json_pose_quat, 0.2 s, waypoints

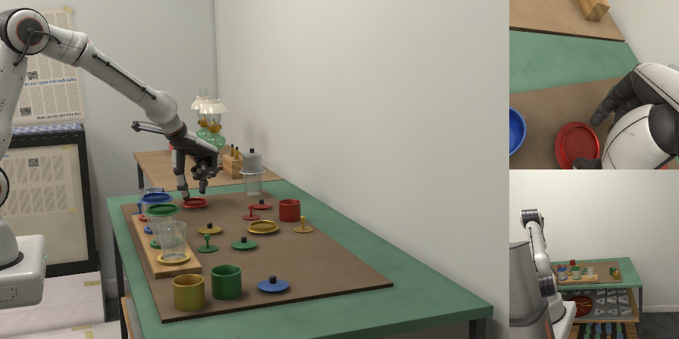R 611 311 837, 2 -4 -100, 77 64 -1, 32, tips 21 30 177, 21 104 178, 9 62 105, -14 57 94, -30 55 85. Base. Camera 307 -1441 1270, 26 94 -21, 96 -28 -3
{"arm": {"position": [0.611, 0.311, 0.837], "rotation": [0.018, 0.425, 0.905, -0.013], "gripper": 0.032, "thumb": [0.021, 0.030, 0.177], "index": [0.021, 0.104, 0.178], "middle": [0.009, 0.062, 0.105], "ring": [-0.014, 0.057, 0.094], "little": [-0.030, 0.055, 0.085]}, "base": [0.000, 0.000, 0.000]}

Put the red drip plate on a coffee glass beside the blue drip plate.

{"arm": {"position": [0.611, 0.310, 0.832], "rotation": [0.016, 0.426, 0.904, -0.009], "thumb": [0.021, 0.029, 0.177], "index": [0.022, 0.104, 0.178], "middle": [0.009, 0.062, 0.106], "ring": [-0.014, 0.058, 0.093]}}
